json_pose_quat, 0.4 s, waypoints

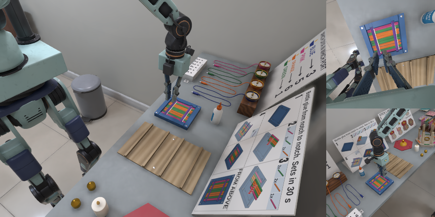R 434 376 102, 0 -1 -100, 99 13 0, 14. Base. Camera 762 -125 606, -42 58 -69, 79 61 3
{"arm": {"position": [0.434, 0.376, 0.102], "rotation": [0.003, 0.661, 0.751, -0.003], "gripper": 0.014}, "base": [0.000, 0.000, 0.000]}

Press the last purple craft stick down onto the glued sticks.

{"arm": {"position": [0.434, 0.376, 0.140], "rotation": [0.006, 0.661, 0.750, -0.005]}}
